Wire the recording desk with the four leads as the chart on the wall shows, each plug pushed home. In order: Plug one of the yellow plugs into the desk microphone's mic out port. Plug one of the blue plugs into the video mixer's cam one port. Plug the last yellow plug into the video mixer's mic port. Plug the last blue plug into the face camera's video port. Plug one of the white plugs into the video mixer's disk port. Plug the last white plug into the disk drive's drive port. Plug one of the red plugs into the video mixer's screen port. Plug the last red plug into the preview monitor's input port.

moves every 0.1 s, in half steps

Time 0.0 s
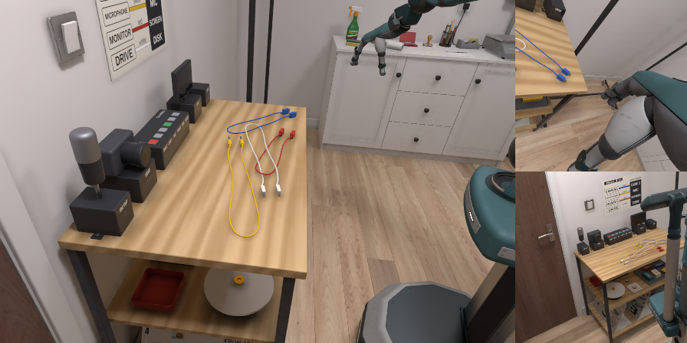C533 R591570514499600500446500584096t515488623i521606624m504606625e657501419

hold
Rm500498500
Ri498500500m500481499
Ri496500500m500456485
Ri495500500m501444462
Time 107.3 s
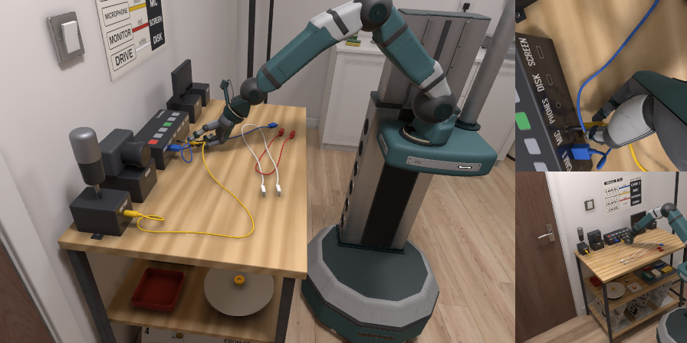C533 R458620470408529472519593532002t514535625i516558626m507545565e572526475

hold
R501500498498502503500
R501500498494506506500
R501500498493508507500
R503500499492508509500
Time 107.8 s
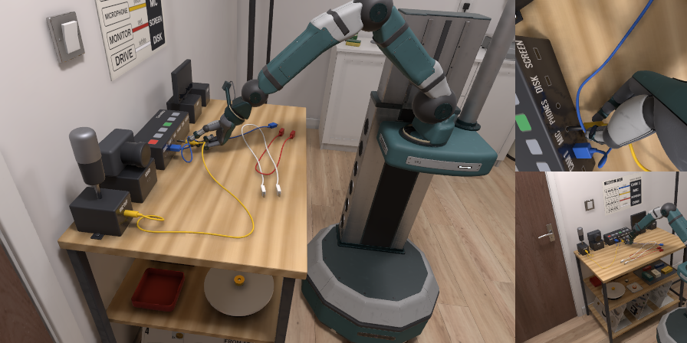C533 R458620470406525475517594529002t514535625i516558626m507545565e572526475

R503500499492508509500
R503500499493506507500
R501502498493506507500
R501502498492506509500
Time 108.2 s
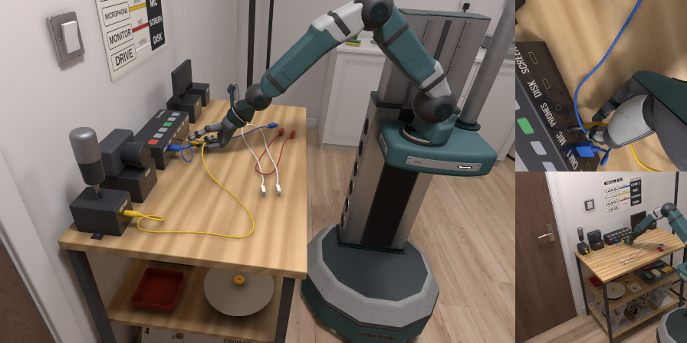C533 R458620470404518479513597522002t514535625i516558626m507545565e572525475

R501502498492506509500
R503500499493506507500
R503500499493506507500
R500500500493506507500
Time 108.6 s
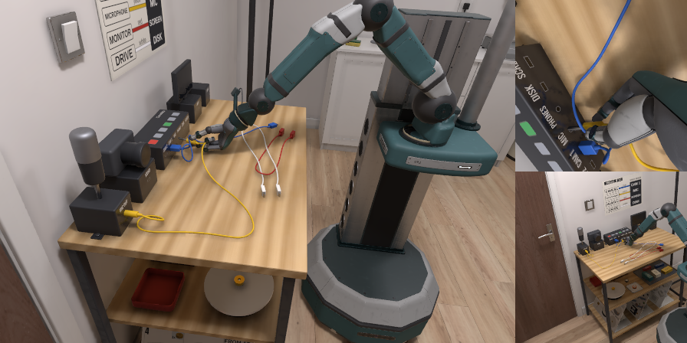C533 R458620470402511483508598517002t514535625i516558626m507545565e572525474

R500502500493506507500
R501502498494504506500
R501500498495502504500
hold
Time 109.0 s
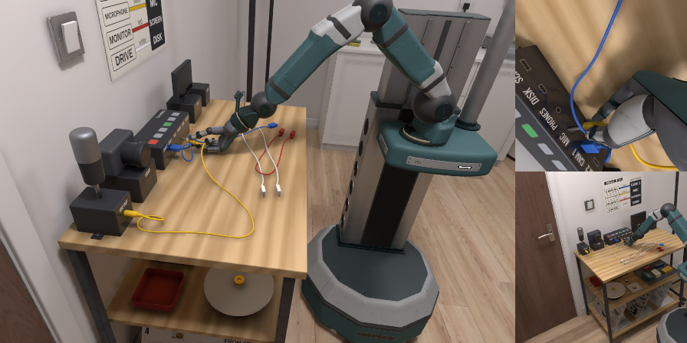C533 R458620470401506486504599512002t514535625i516558626m507545565e572526474

R500500500500500500500
hold
hold
R500500500504498498500
R500500500506494494500
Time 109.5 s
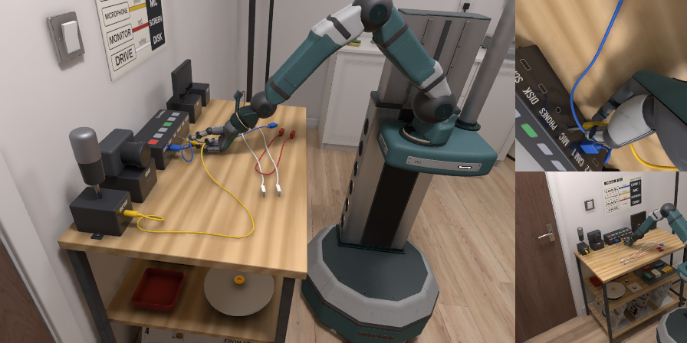C533 R458620470402508484505599514002t514535625i516558626m507545565e572526474

R500498500510492492500
R502500501510492492500
R501500503509492494500
R499500502509492494500
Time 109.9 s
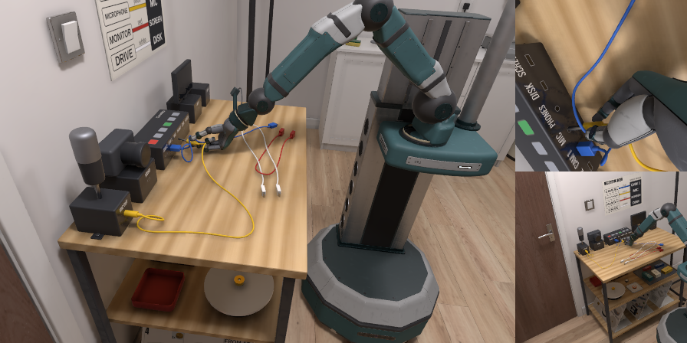C533 R459620470403514479509597521002t514535625i516558626m507545565e572526474

R500500500508492491500
R500500500508492491500
R500500500507492493500
R499500502509492494500
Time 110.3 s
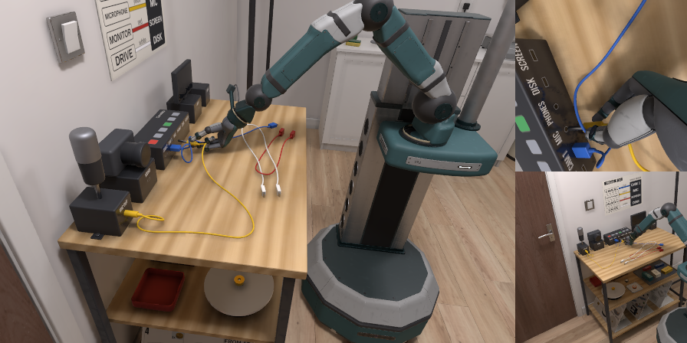C533 R459621470405521475514595528002t514535625i516558626m507545565e572525475

R499500502506492494500
R500500500506494494500
hold
hold
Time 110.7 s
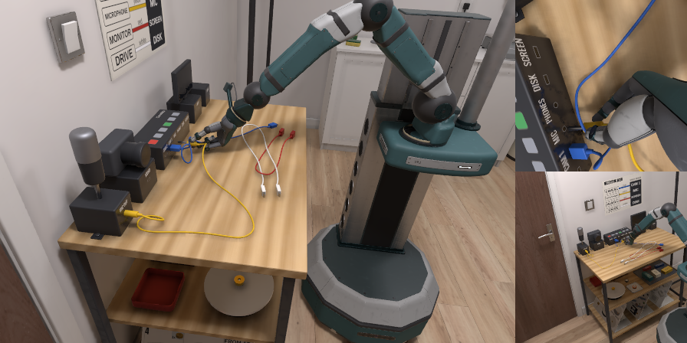C533 R459621470407525472515594532002t514535625i516558626m507545565e572526475

R496498502
R492496504
R492498504
R494502501
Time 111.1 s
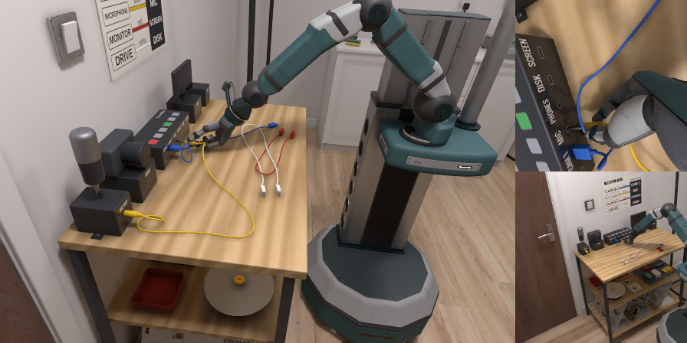C533 R457621471407525473515594532002t514535625i516558626m507545565e571526475

R494504498
R492504497
R493502500
R493500500
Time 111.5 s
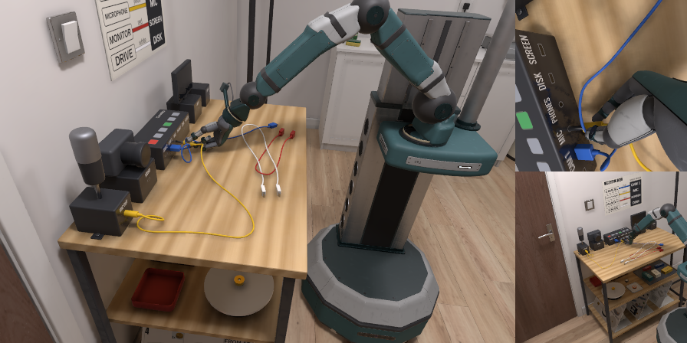C533 R456621470407525473515594532002t514535625i516558626m507545565e570527475

R491500503
R489500502
R492498502
Ri502490497
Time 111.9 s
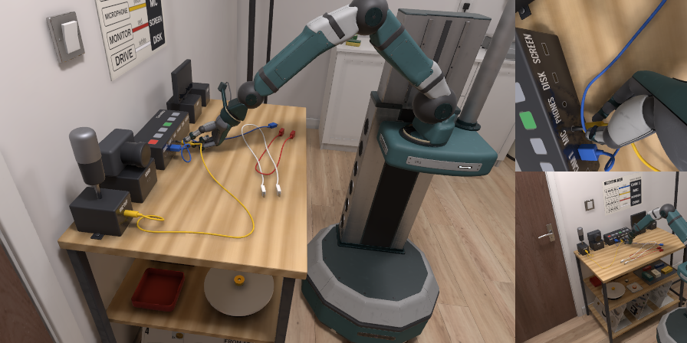C533 R454621471407525473515594532002t514535625i516558626m507545565e570528475

Rt502512497i502488497m500500499
Rt502513496i502487496
R497500501t502515496i502485495
R503500499t503516495i503483494m500500499
R511500498t503517495
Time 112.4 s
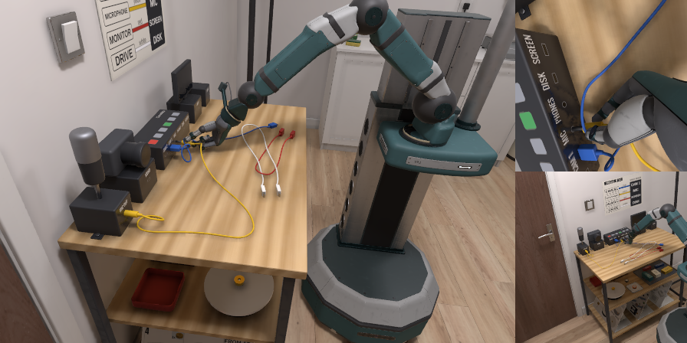C533 R455621471407525473515594532002t514535625i516557627m507545564e570528475

R516500498t502515495i502485495m500500499
R517500499t502511497i501489497
Rt501510497i501490497
R503500499m500500501
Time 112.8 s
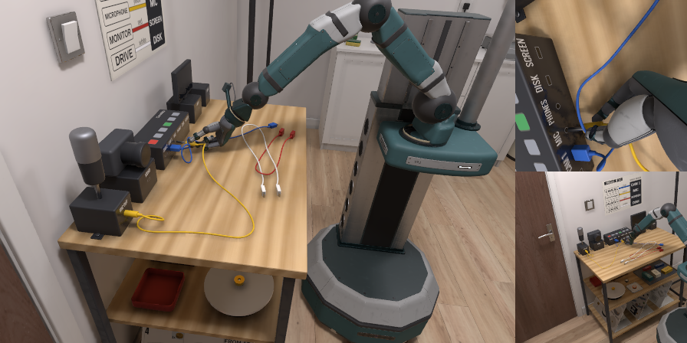C533 R457621470407525473515594532002t514535625i516558627m507545563e571526475

hold
Rm500500502
hold
R503500499496504502500
R503500499494506506500
